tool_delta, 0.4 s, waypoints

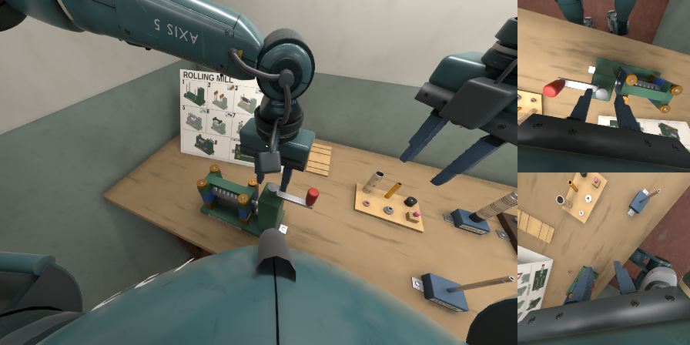R 236 172 170, 0 100 1, 39 1 -92, 37. L 28 275 224, 0 100 0, -92 0 40, 41. Base. Head 4 48. Camera 474, 0 74 67, 100 0 0

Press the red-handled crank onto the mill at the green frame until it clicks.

R500500500 L522562427500500500500 B500500500 E500499
